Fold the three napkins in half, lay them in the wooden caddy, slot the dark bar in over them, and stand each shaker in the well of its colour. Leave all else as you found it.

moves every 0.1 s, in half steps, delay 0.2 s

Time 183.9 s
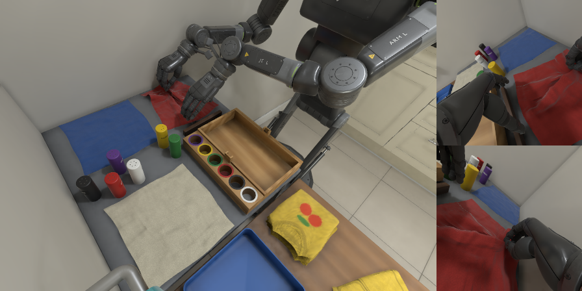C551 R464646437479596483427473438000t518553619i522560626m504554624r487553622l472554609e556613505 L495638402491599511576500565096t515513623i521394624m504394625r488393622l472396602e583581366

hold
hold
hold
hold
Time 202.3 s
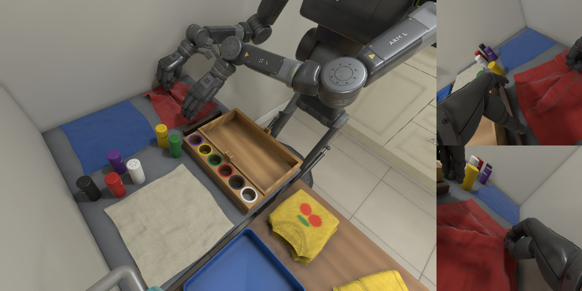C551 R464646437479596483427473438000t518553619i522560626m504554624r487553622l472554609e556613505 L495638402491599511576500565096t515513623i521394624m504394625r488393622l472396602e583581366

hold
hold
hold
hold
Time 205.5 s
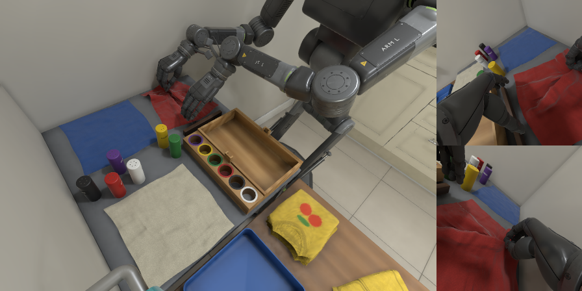C551 R464646437479596483427473438000t518553619i522560626m504554624r487553622l472554609e558614501 L495638402491599511576500565096t515513623i521394624m504394625r488393622l472396602e577582358

R503498499499500502500 L501498503t500498501i500501501m500501500r500501500
R503498499498500503500 L498500506t500496501i500503501m500504500r500503500l500502501
R503500499496500507500 L498504511498500499500r500503500
R502502501493500507500 L496506514497500498500t500498501m500502500
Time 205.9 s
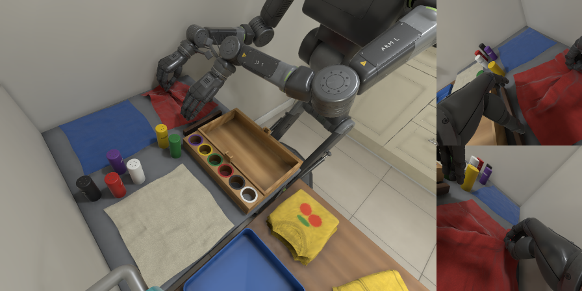C551 R464646437479596482427472438000t518553619i522560626m504554624r487553622l472554609e558614501 L495638402491599511576500565096t515512623i521394624m504394625r488394622l472396602e577582359

R503504502493500507500 L495508516497500498500t500497501r500503500l500502501
R503502502493500507500 L492510516497500498500t500491502i500501500m500502500r500505500l500503502
R504504500493500507500 L492512516497500498500t499498500i500498499r500501500l500499499
R504504500493500507500 L491514518495500497500t500498500i500499499m500505500r500504500l500501500
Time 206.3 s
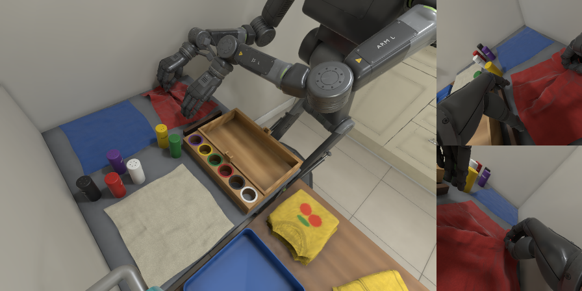C551 R464647437474594478428466439000t518553619i522560626m504554624r487553622l472554609e560614502 L494640405492599509576500565093t515508624i521400626m504397625r488398622l472399604e575582362

R503502499495500508500 L491516518493500496500m500505500l500504502
R503500499496500507500 L489518517493500493500t500498500i500500499m500505500r500504500l500504502
R503500499 L489520517493500493500t500497499i500502498m500504500r500503500
L490520515494500494500t500498500i500495499m500501500l501500500
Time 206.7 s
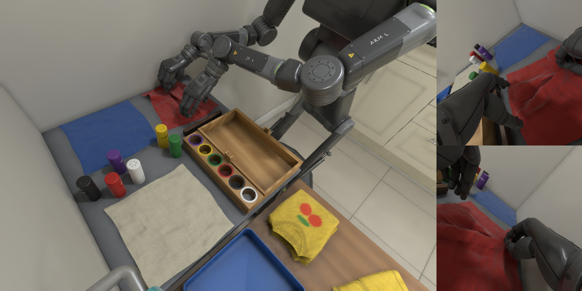C551 R464648437469592474430460441000t518553619i522560626m504554624r487553622l472554609e562615504 L492643408495600505576500565085t515504625i521405627m504403625r488403622l472404606e573582369

L492518512496500495500t500486501i500499500m500504500r500502500l500501500
L495516508498500496500t500499500i500498499m500502500
L497516505i500501499m500501500
L500516504498500499500i500502498l500499500
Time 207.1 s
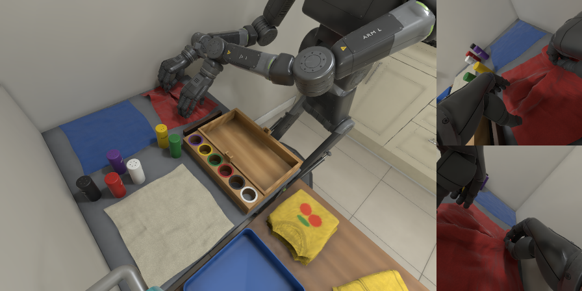C551 R464649437469591474430459441000t518553619i522560626m504554624r487553622l472554609e562615504 L489647411500600502576499565075t515495625i521403627m504407625r488406622l473405607e570582377

L502514501t500494500i500495499m500502500
L502510501t501479500i500502500m500506500
L501508498t500502500i500499499m500499500
L501506498i500500499m500497500
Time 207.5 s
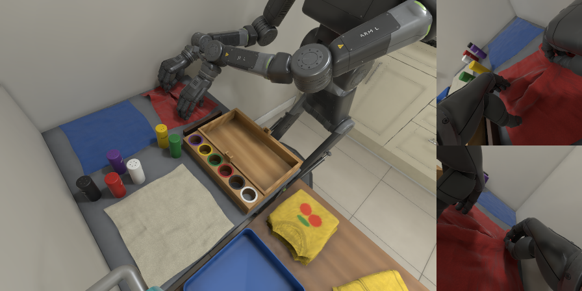C551 R464648437469591474430459441000t518553619i522560626m504554624r487553622l472554609e562615504 L489651412501600501576499565075t515495625i521403627m504408625r488406622l472405607e570582381

L503506499i500498498
L503506499i500502499
Lt500495500i500501500m500502500r500504500l500503501
L503506499t500484500i500506501m500505500l500504502
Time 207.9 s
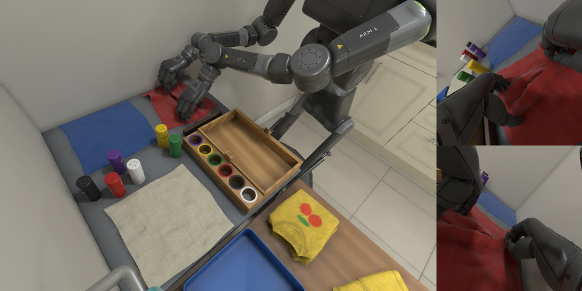C551 R464648437469591474430459441000t518553619i522560626m504554624r487553622l472554609e562615504 L489652412501600501576499565078t515499625i521404625m504407625r488406622l472405607e570583382

Lt500501499i500501500m500499500r500499500l500499500
hold
Lt500509500m500498501
Lt500504500
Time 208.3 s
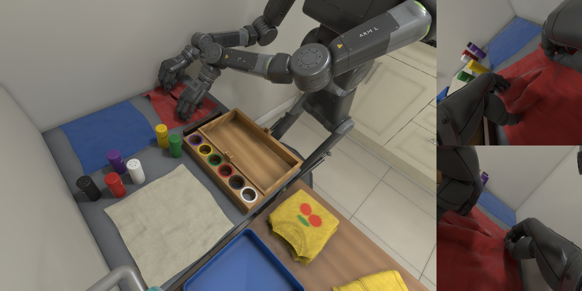C551 R465648437469591474431459441000t518553619i522560626m504554624r487553622l472554609e562615504 L489653412500600500576500565072t515494625i521406626m504408625r488408622l472407608e570583383

Li501501500
Lm501498501
hold
hold
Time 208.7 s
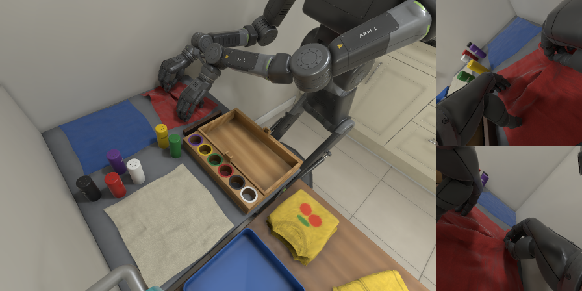C551 R465648437469591474431459441000t518553619i522560626m504554624r487553622l472554609e562615504 L489653412500600500576500565078t515500624i521407625m504407625r488406622l472405607e570583383

Lm501498502
Li499500500
hold
hold
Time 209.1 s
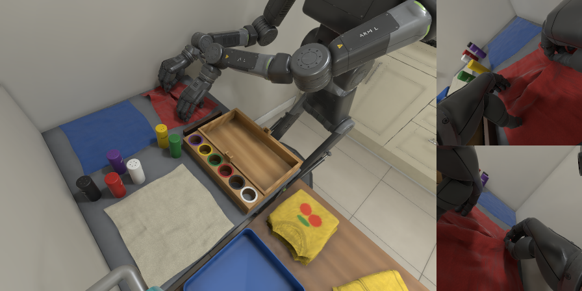C551 R465648437469591474431459441000t518553619i522560626m504554624r487553622l472554609e562615504 L489653412500600500576500565078t515500624i522407625m504407625r488406622l472405607e570583383

hold
Lm501497501
hold
hold
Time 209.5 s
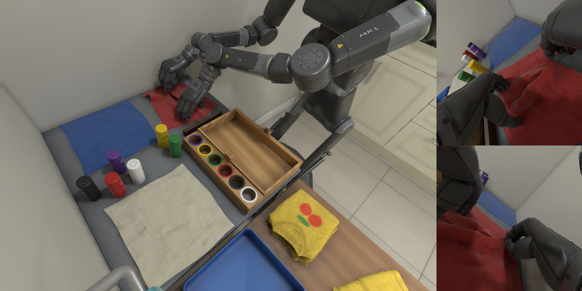C551 R465648437469591474431459441000t518553619i522560626m504554624r487553622l472554609e562615504 L489652412500600500576500565078t515500624i521407625m504407626r488406622l472405607e570583383

Lm501497500
hold
hold
hold
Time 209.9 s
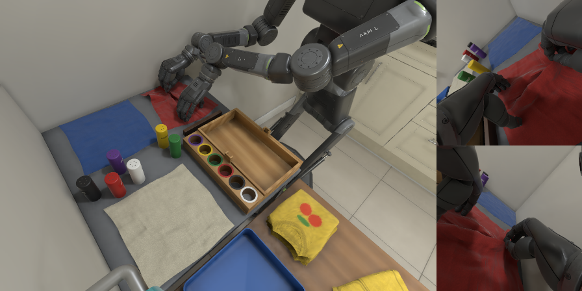C551 R465648437469591474431459441000t518553619i522560626m504554624r487553622l472554609e562615504 L489653412500600500576500565078t515500624i521407625m504407625r488406622l472405607e570583383

Lm501497501
hold
hold
hold
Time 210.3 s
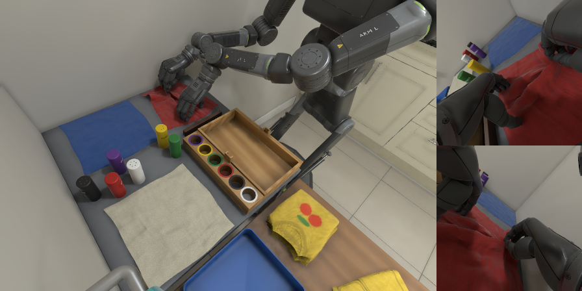C551 R465648437469591474431459441000t518553619i522560626m504554624r487553622l472554609e562615504 L489653412500600500576500565078t515500624i521407625m504407625r488406622l472405607e570583383

Lm500496501
hold
hold
hold
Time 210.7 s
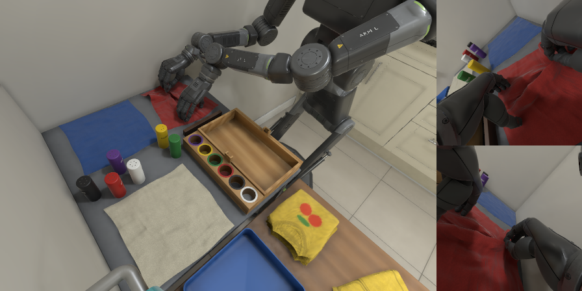C551 R465648437469591474431459441000t518553619i522560626m504554624r487553622l472554609e562615504 L489653412500600500576500565078t515500624i521407625m504407625r488406622l472405607e570583383

hold
Lm501497501
hold
hold
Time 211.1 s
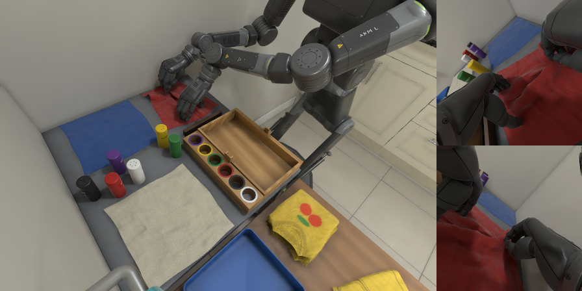C551 R465648437469591474431459441000t518553619i522560626m504554624r487553622l472554609e562615504 L489653412500600500576500565078t515500624i521407625m504407625r488406622l472405607e570583383

hold
hold
hold
Lt500498500i500501500m501499500r500504500l500502501
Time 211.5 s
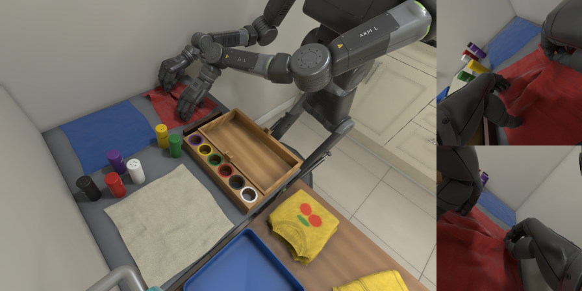C551 R465648437469591474431459441000t518553619i522560626m504554624r487553622l472554609e562615504 L489653412500600500576500565078t515500624i521407625m504407625r488406622l472405607e570583383

Lt500491501i500505501m500502500r500506500l500506502
Lt501483501i500509501m500505500r500506500
Lt501481499i500511500m500506500l500504501
Lt501478498i500513500m500507500r500502500
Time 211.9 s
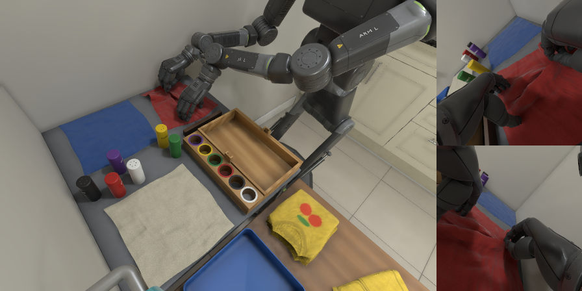C551 R465648437469591474431459441000t518553619i522560626m504554624r487553622l472554609e562615504 L489653412500600500576500565073t515496625i521409626m504407625r488411622l472409609e570583383

Lt502474496i500517499m500510500r500504500l500503500
Lt501484497i500516499m500511500r500509500l500508500
Lt500495499i500514499l500505500
Lt499510502i500505500m500502500r500502500l500501500
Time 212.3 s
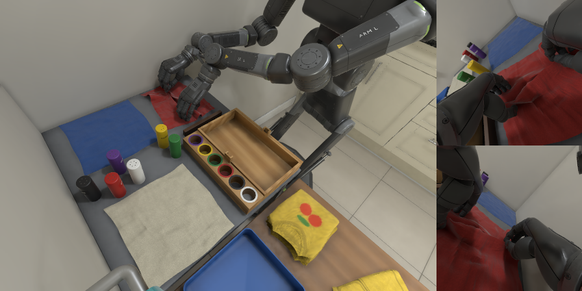C551 R464648437469591474430459441000t518553619i522560626m504554624r487553622l472554609e562615504 L488653411500600500576500565038t516470623i521416626m504416625r488415622l472414609e570583383

Lt499521503i500497500m500495500r500495500l500496500
Lt499522502i500494500m500494500r500493500l500494500
Li501494500m500494500
Lt500512500i501495500m500495501
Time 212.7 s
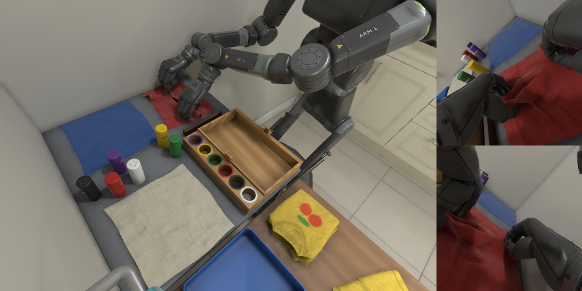C551 R464648437469591474430459441000t518553619i522560626m504554624r487553622l472554609e562615504 L488653412500600500576500565047t516480624i520418625m504418625r488417622l472415609e570583383

Lt500509500i501495500
Lt500503500m501496501
Lt500496500i501501500m500500501r500505500l500505500
Lt500486499i500506500m500503500r500507500l500507500
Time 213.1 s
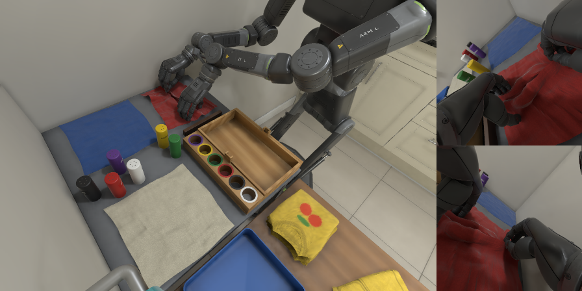C551 R465648437469591474431459441000t518553619i522560626m504554624r487553622l472554609e562615504 L489653412500600500576500565064t515495625i521415625m504415625r488414622l472412609e570583383

Lt501476498i500512500m500506500
Lt501475496i500514499m500507499r500504500l500504500
Lt501486498m500507500r500506500l500505500
Lt500497499i500511499m500504500r500505500
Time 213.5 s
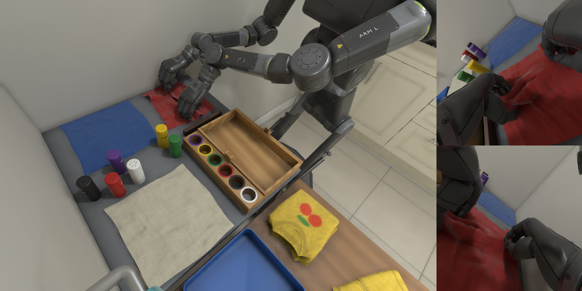C551 R464648437469591474430459441000t518553619i522560626m504554624r487553622l472554609e562615504 L488653411500600500576500565043t516477623i521419625m504419625r488421622l472419609e570583383

Lt499508502i500505500m500500501r499500500l501500500
Lt499516502i500499500m500496500r500495500l500495500
Lt499517502i500497500m500495500r500494500l500494500
hold
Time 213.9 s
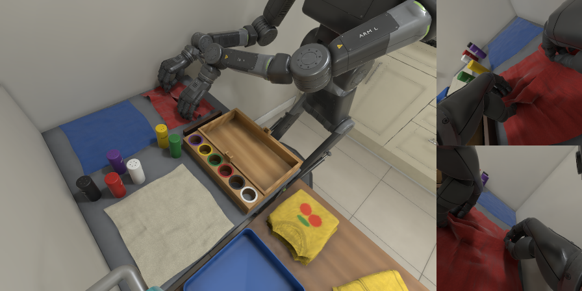C551 R464648437469591474430459441000t518553619i522560626m504554624r487553622l472554609e562615504 L488653411500600500576500565034t516472623i521422625m504424625r487424622l473422609e570583383

Lm500497501
Lt500504500i500499500m500497501
Lt500504500
Lt500498500i500501500m500499500r500504500l500505500
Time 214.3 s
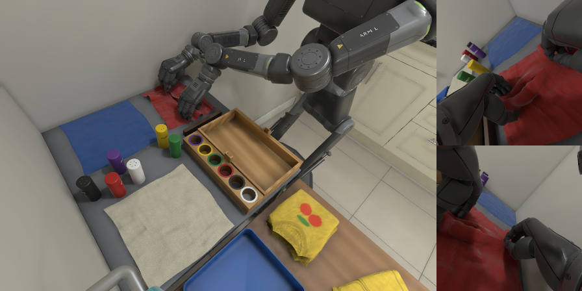C551 R465648437469591474430459441000t518553619i522560626m504554624r487553622l472554609e562615504 L489653412500600500576500565050t515485624i521419625m504420625r488419622l472417609e570583383

Lt501491499i500504500m500501500r500506500l500506500
Lt501483498i500508500m500503500
Lt501480497i500510500m500505500
Lt501479495i500515498m500507499r500502500l500502500
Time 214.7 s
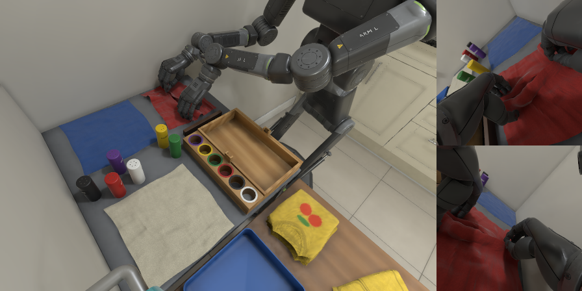C551 R465648437469591474430459441000t518553619i522560626m504554624r487553622l472554609e562615504 L489653412500600500576500565046t515482624i521419625m504421625r488424622l472422609e570583383

Lt501488497i500514498m500506499r500504500l500504500
Lt500495499m500506499r500506500l500506500
Lt500503502i500507500m500503501r500506500l500506500
Lt499505502i500505500m500502501r500505500l500505500
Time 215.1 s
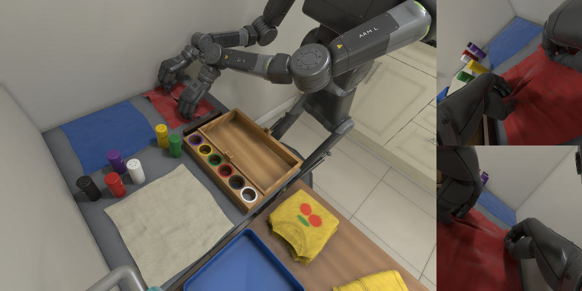C551 R464648437469591474430459441000t518553619i522560626m504554624r487553622l472554609e562615504 L488653411500600500576500565017t517460620i521428624m504428624r488427622l472425609e570583383

Lt499506502i500504500
Lt499505502m500501500r500503500l501503500
Lt500505502i500503500
Lt500504501
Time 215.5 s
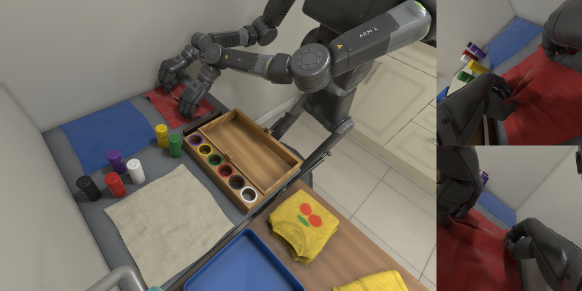C551 R464648437469591474430459441000t518553619i522560626m504554624r487553622l472554609e562615504 L488653411500600500576500565020t516466622i521429625m504431625r488433622l472431609e570583383

Lt500503501l500501500
Lt500503501i500502500
Lm500500501
Lt500502500
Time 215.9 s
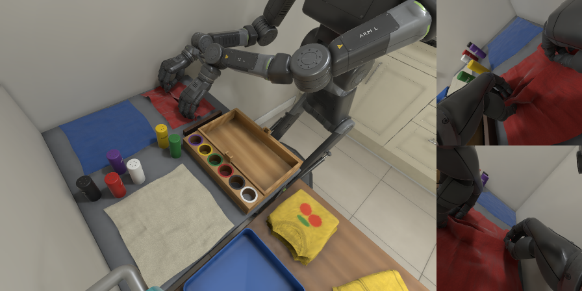C551 R465648437469591474430459441000t518553619i522560626m504554624r487553622l472554609e562615504 L488653411500600500576500565025t515470624i521429625m504431625r488435622l473433609e570583383

Lr500501500
hold
hold
hold
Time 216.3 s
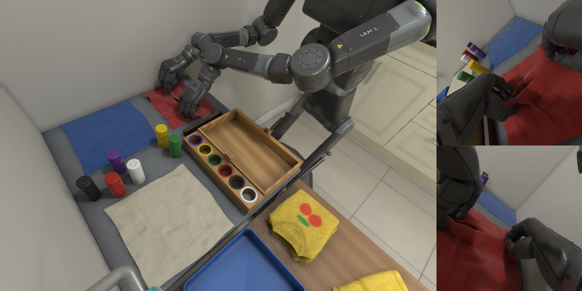C551 R465648437469591474430459441000t518553619i522560626m504554624r487553622l472554609e562615504 L488653411500600500576500565027t515473624i521429625m504431625r488436622l473433609e570583383

hold
hold
hold
hold
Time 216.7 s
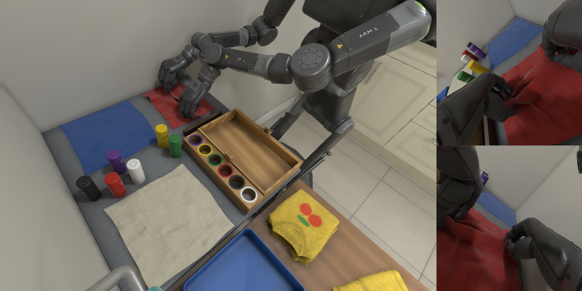C551 R465648437469591474430459441000t518553619i522560626m504554624r487553622l472554609e562615504 L488653411500600500576500565028t515473624i521429625m504431625r488436622l473433609e570583383

hold
hold
hold
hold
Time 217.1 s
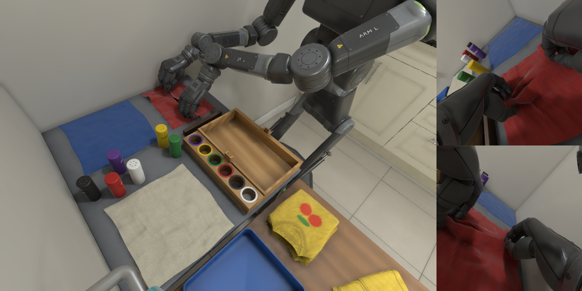C551 R464648437469591474430459441000t518553619i522560626m504554624r487553622l472554609e562615504 L488653411500600500576500565028t515473624i521429625m504431625r488436622l473433609e570583383

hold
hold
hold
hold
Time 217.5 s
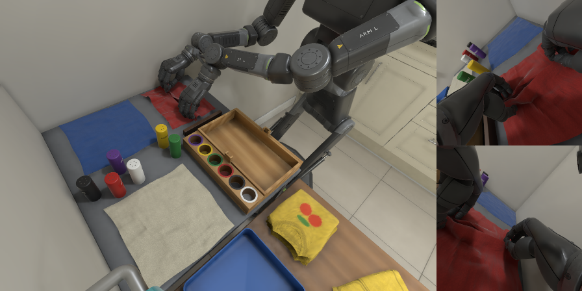C551 R465648437469591474430459441000t518553619i522560626m504554624r487553622l472554609e562615504 L488653411500600500576500565028t515473624i521429625m504431625r488436622l473433609e570583383

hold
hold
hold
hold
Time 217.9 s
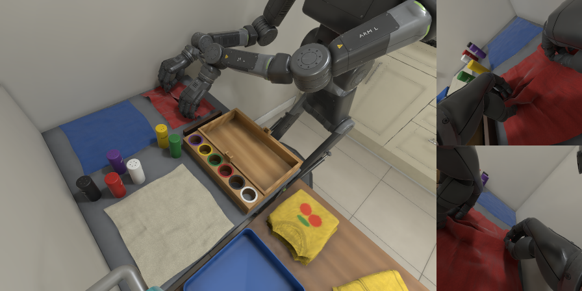C551 R465648437469591474430459441000t518553619i522560626m504554624r487553622l472554609e562615504 L488653411500600500576500565028t515473624i521429625m504431625r488436622l473433609e570583383

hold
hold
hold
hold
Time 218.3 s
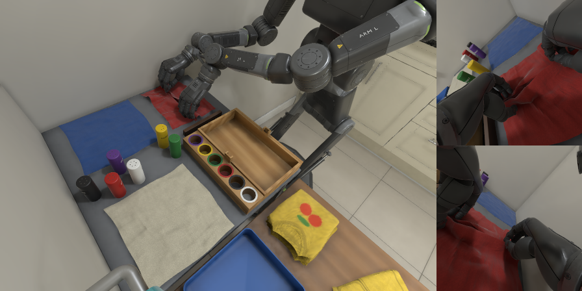C551 R465648437469591474430459441000t518553619i522560626m504554624r487553622l472554609e562615504 L488653411500600500576500565028t515473624i521429625m504431625r488436622l473433609e570583383

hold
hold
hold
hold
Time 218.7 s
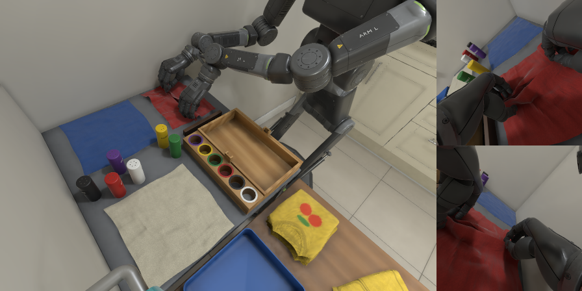C551 R465648437469591474430459441000t518553619i522560626m504554624r487553622l472554609e562615504 L488653411500600500576500565028t515473624i521429625m504431625r488436622l473433609e570583383

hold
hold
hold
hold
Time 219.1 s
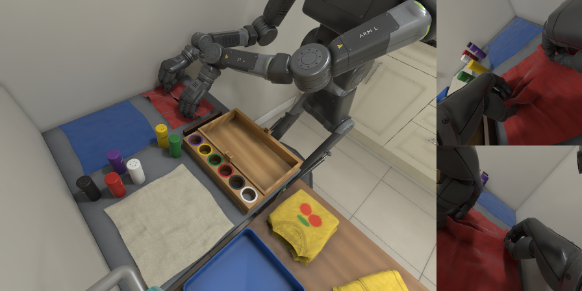C551 R465648437469591474430459441000t518553619i522560626m504554624r487553622l472554609e562615504 L488653411500600500576500565028t515473624i521429625m504431625r488436622l473433609e570583383

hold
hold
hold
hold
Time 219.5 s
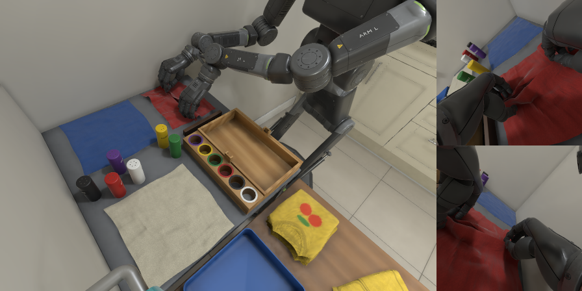C551 R465648437469591474430459441000t518553619i522560626m504554624r487553622l472554609e562615504 L488653411500600500576500565028t515473624i521429625m504431625r488436622l473433609e570583383

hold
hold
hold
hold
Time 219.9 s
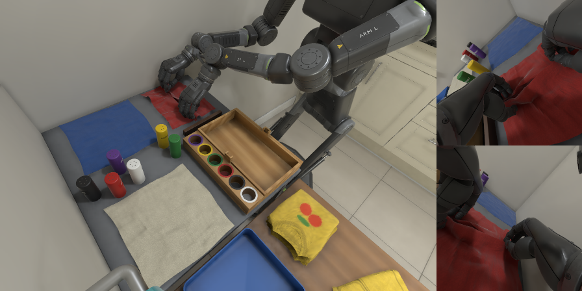C551 R465648437469591474430459441000t518553619i522560626m504554624r487553622l472554609e562615504 L488653411500600500576500565028t515473624i521429625m504431625r488436622l473433609e570583383

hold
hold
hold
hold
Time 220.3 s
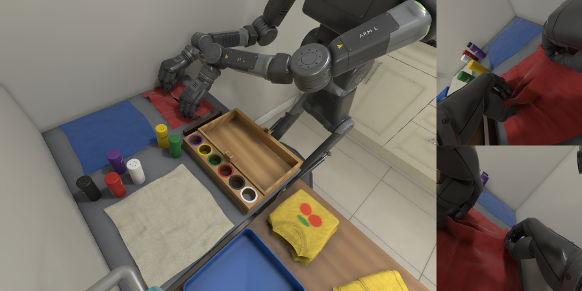C551 R465648437469591474430459441000t518553619i522560626m504554624r487553622l472554609e562615504 L488653411500600500576500565028t515473624i521429625m504431625r488436622l473433609e570583383

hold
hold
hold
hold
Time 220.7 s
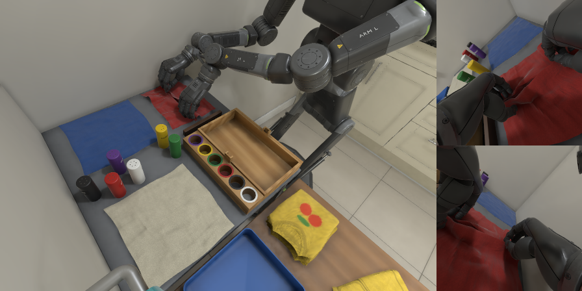C551 R465648437469591474430459441000t518553619i522560626m504554624r487553622l472554609e562615504 L488653411500600500576500565028t515473624i521429625m504431625r488436622l473433609e570583383

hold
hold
L504502500t500498500i500503500
L504500500t501491498i500507499m500502499
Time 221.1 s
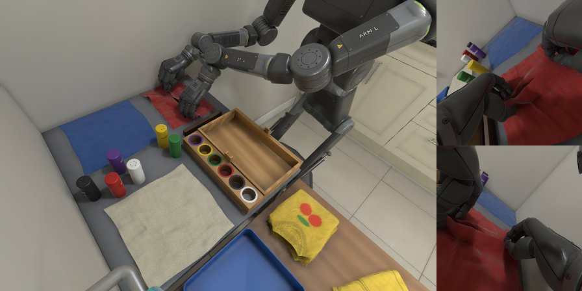C551 R465648437469591474430459441000t518553619i522560626m504554624r487553622l472554609e562615504 L488653411500600500576500565028t515473624i521429625m504431625r488436622l473433609e570583383

Lt502480494i500513497m500505498
L504500500500500500500t503471488i500519495m500508497
L503498499t502477490i500515496m500507498r500501500l500502500
Lt501487495m500506499r500502500l500503500
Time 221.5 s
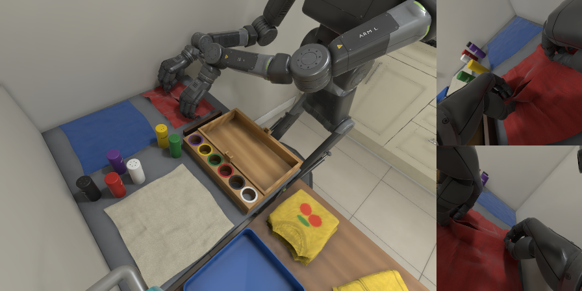C551 R464649437469591474430459441000t518553619i522560626m504554624r487553622l472554609e562615504 L489653412501600501576499565007t516459620i521438623m504435624r488436622l473433609e570583383

Lt501492497i499509498m500503500r500503500l500503500
Lt501489495i499512496m500504499r500504500l500503500
Lt501489495i499512496m501505499r500504500l500504500
Lt502486493i500514495m501506498
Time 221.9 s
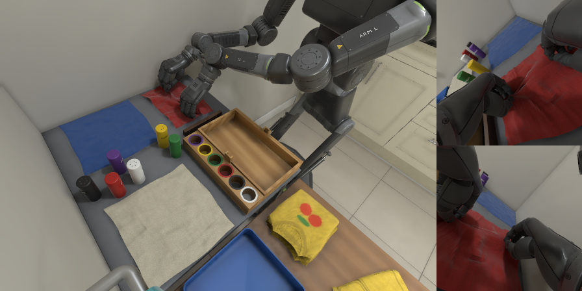C551 R464648437469591474430459441000t518553619i522560626m504554624r487553622l472554609e562615504 L489653412501600500576499565000t517452619i521439624m504439623r488438622l472436609e570583383

Lt502485493
Lt502484492i499515495m500506498r500501500l500501500
hold
Lt502483492i499516494m500507498r500502500l500501500
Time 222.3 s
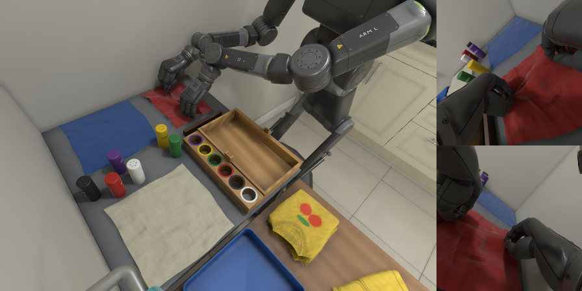C551 R464648437469591474430459441000t518553619i522560626m504554624r487553622l472554609e562615504 L489653412501600500576499565000t517452619i522439624m504440624r488442622l472440609e570583383

Lt502483491i499517494l500502500
Lm500507497
Lt502482491m500507497r500501500
Li500518493r500501500l500501500
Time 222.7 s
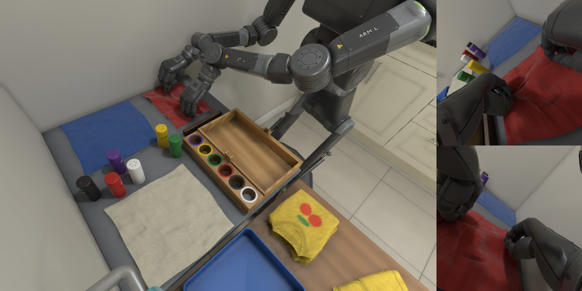C551 R464648437469591474430459441000t518553619i522560626m504554624r487553622l472554609e562615504 L489652412500600500576499565000t517452619i521439625m504441624r488444622l472442609e570583383

Lm501508497
Lt502481490r500501500l500501500
Lr500501500
Li498519493r500501500l500501500
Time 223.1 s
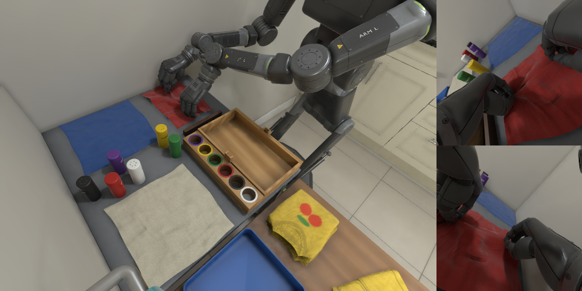C551 R465648437469591474430459441000t518553619i522560626m504554624r487553622l472554609e562615504 L489652412500600500576500565000t517451620i522439625m504443624r488445622l472443609e570583382

hold
Lr500501500
Lm501506497
Lt502480489
